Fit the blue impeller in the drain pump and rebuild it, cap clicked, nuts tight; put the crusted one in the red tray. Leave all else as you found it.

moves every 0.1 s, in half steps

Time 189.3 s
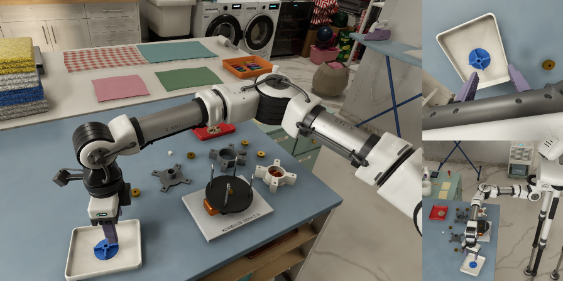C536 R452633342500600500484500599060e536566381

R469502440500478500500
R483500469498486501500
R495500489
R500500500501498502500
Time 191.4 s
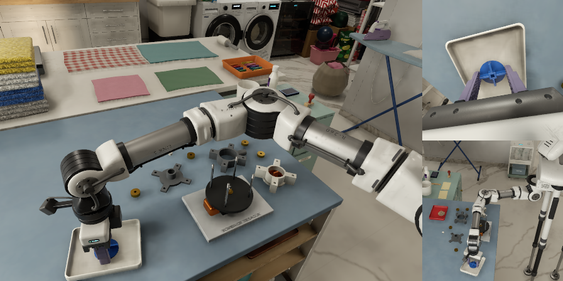C536 R449643337500600500476500597050e530572375

R500500500500500500490
R500500500500500500490
R500500500500500500490
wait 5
R500482500
R501460502
R505432503500496500500
R510414507500494500500
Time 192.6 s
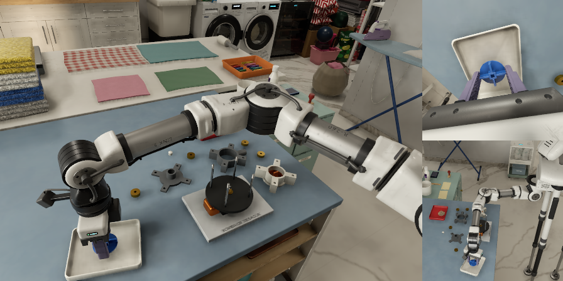C536 R450636337500600500475500597050e531568376

R522402513500492500500
R536400519500492500500
R553408527500492500500e550460538
R567420533499492498500e560464544
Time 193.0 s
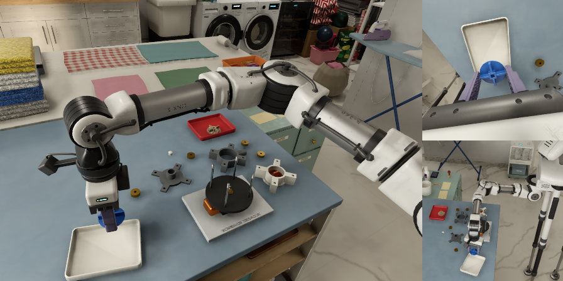C536 R457616341499600500470500595050e538558381

R580440540499492498500
R589452544499490498500
R596468546498490499500
R599478549498492499500
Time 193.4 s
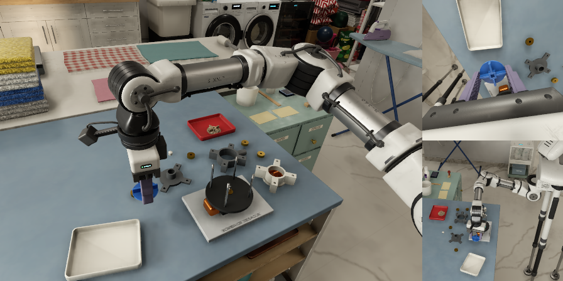C536 R472606348499600500464499593050e555553392

R601490549499492498500
R601496549499492498500
R601498549499490498500
R601500551499492498500
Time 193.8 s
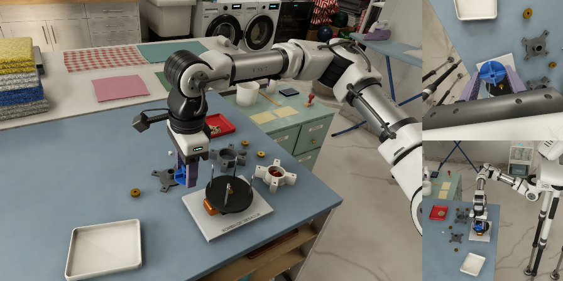C536 R492604358500600500459500591050e576552400

R601500551500492500500
R599504549500492500500
R587512542499490498500e599524512
R569526533499492498500
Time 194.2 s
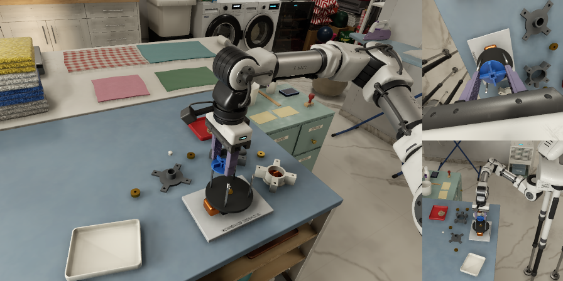C536 R514605370500600500452500588050e598554404

R541550520
R517570508500498500500
R502572499
R498560499
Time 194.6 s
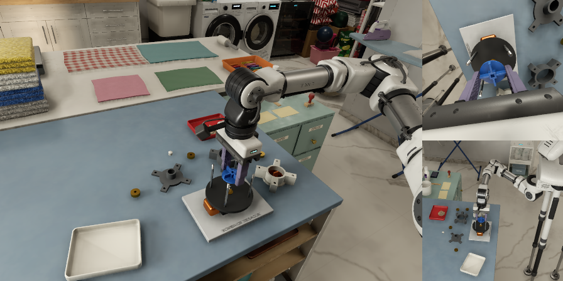C536 R519617372500600500450500587050e604561405

R499534498500500500500
R500514500
hold
hold
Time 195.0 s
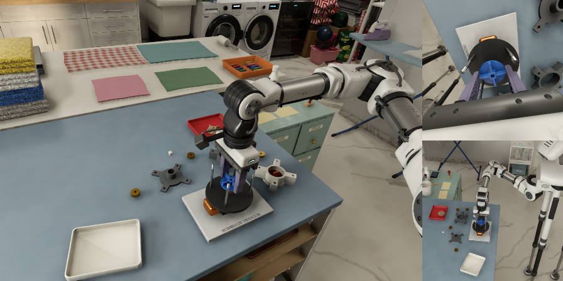C536 R519622372500600500450500587050e604563405

R499506502
R499514502
R500520500
R500522500
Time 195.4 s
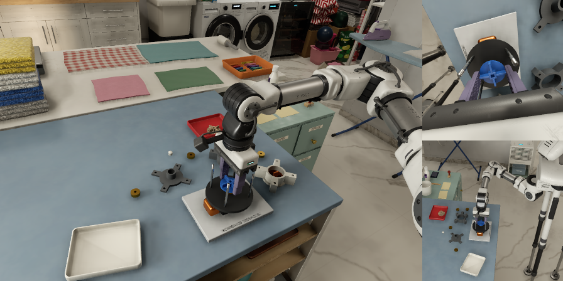C536 R519624372500600500450500587050e604564405

R500520500
R500520500
R500520500
R499522498
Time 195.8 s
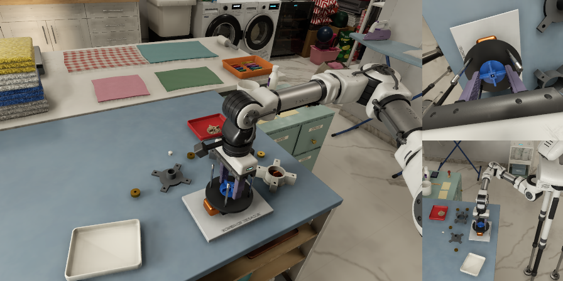C536 R519628373500600500450500587050e603566406

R499512498
hold
hold
R499504498498500501510
hold
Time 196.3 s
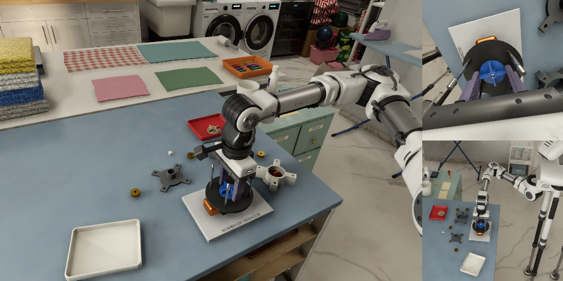C536 R519629373500600500450500587050e603567406

hold
hold
hold
hold
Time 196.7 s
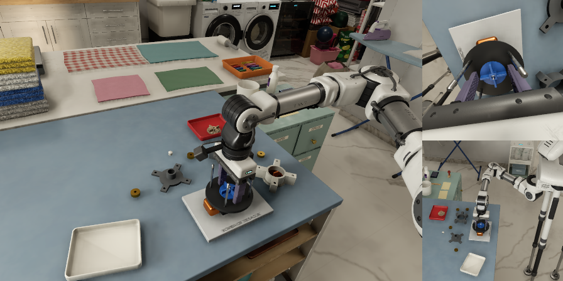C536 R519630372500600500450500587060e603567406

hold
hold
R499480502
R499458502
R500436500
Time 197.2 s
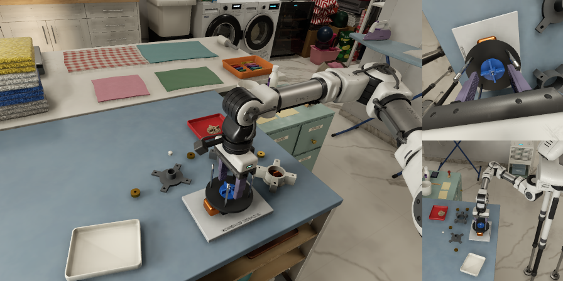C536 R519624373500600500450500587060e604565406

R500424500
R500418500
R495422505500500500470
R478440527
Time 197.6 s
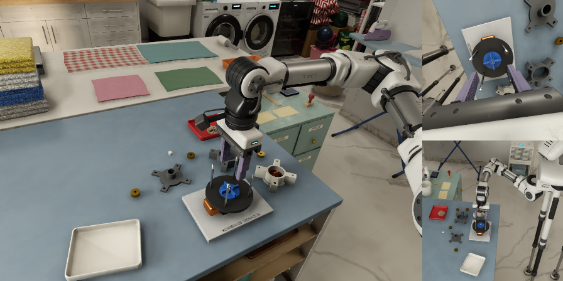C536 R518608373499600500450500587060e604557404

R457462554
R437484573e455504502
R429496582e442508502
R427504587502500499500e438512501
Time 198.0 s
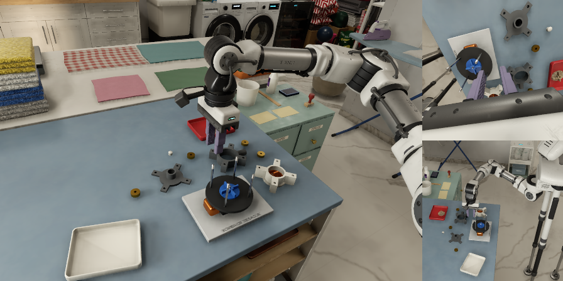C536 R506605388500600499450501587030e596557404

R427504589502500499500
R427510589
R427514587
R428526584
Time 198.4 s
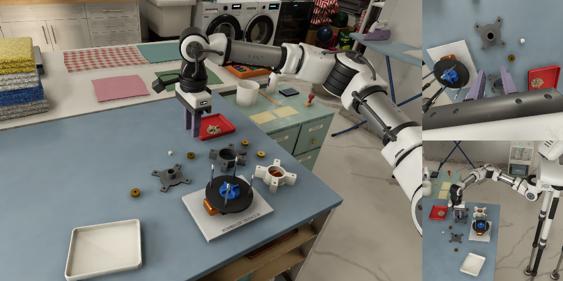C536 R491606405500600499450501587030e582559403

R430536584
R435552578
R441566570
R453584555
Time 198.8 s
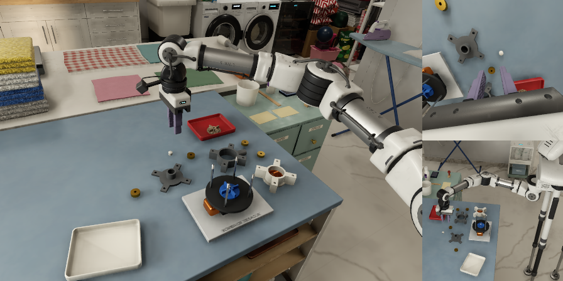C536 R478617420500600499451501587030e567565400

R467594538
R483586521
R492566508
R497538503
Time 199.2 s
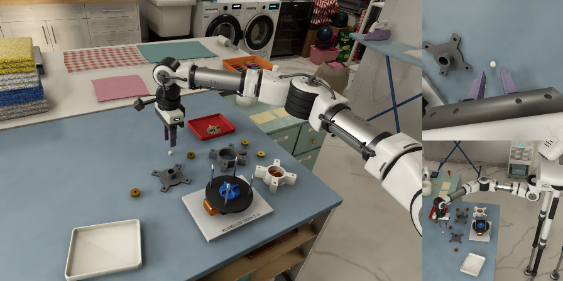C536 R474632424500600499451501587030e561573398

R500514500502500499500
hold
hold
R500522500
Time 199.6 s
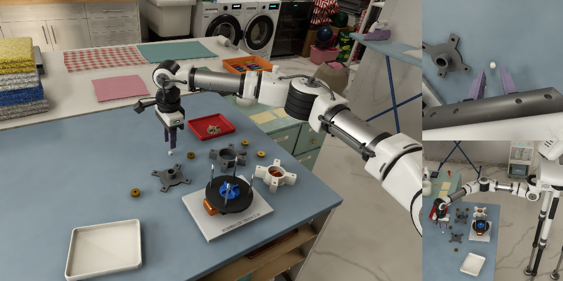C536 R474633424500600500451500587030e561574398

R499544498
R499554498
R500542500
R500526500
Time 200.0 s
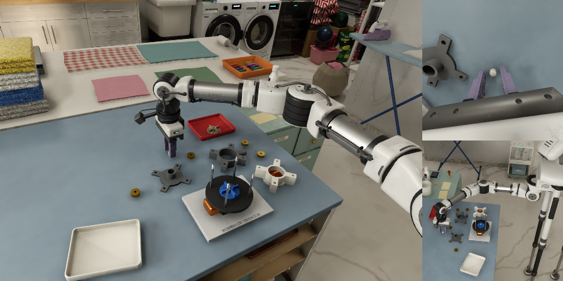C536 R474643424500600500451500587030e561578398

hold
hold
R500498500500500500469
hold
hold
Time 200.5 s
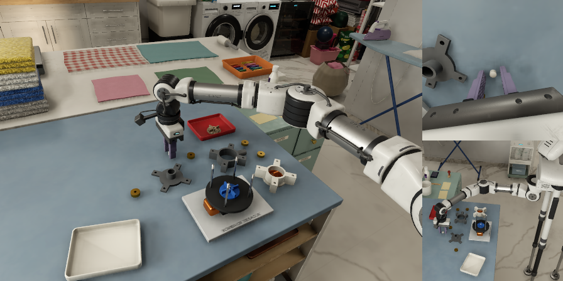C536 R474643424500600500451500587028e561579398

hold
hold
hold
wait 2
R500482500
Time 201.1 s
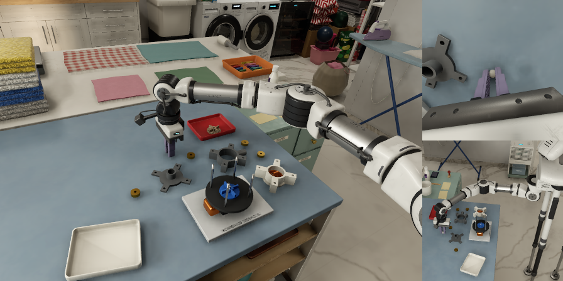C536 R474643424500600500451500587012e561579398

R502460499
R503430497
R507412490
R517398479
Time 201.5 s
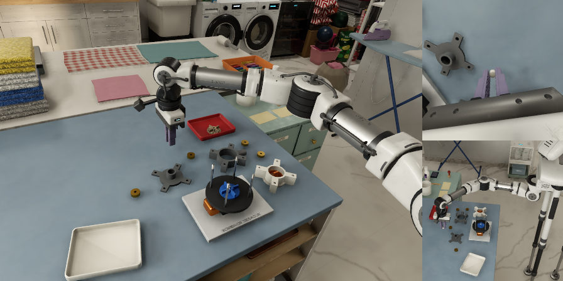C536 R475628423500600500451500587012e562572399

R528398467
R541408453
R550422440
R559438430
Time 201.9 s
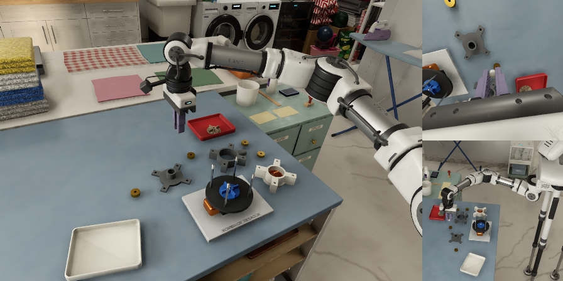C536 R484610413500600501450499587012e572562401

R565452422498500501500
R570468416
R572480416e569492510
R573490413
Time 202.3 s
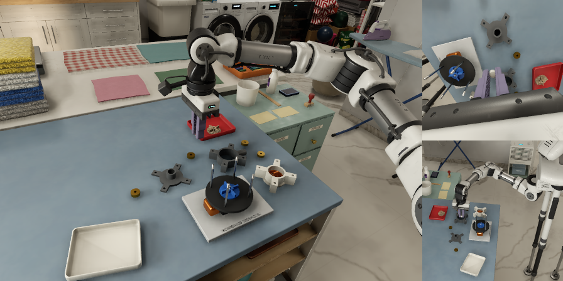C536 R498604396499600501450499587012e587557404

R573496411
R575498411
R573500413
R566512424
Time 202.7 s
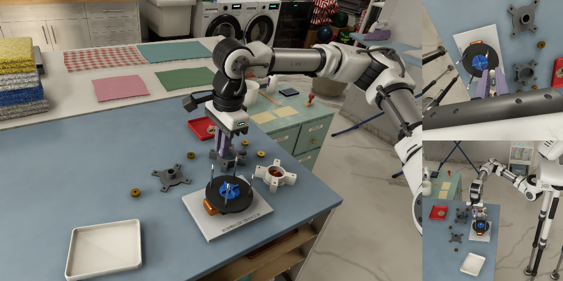C536 R514604379500600501450499587012e599556404

R551526438
R529542463
R512552484
R501552496
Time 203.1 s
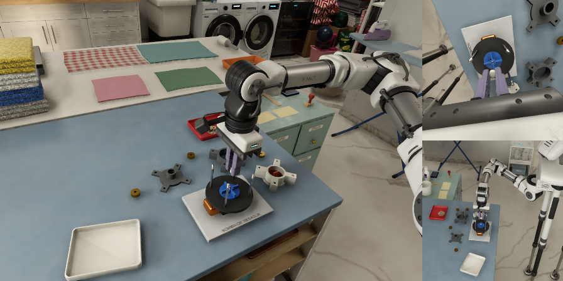C536 R519613372500600500450500587012e604558404

R499542498
R500524500
hold
hold
hold
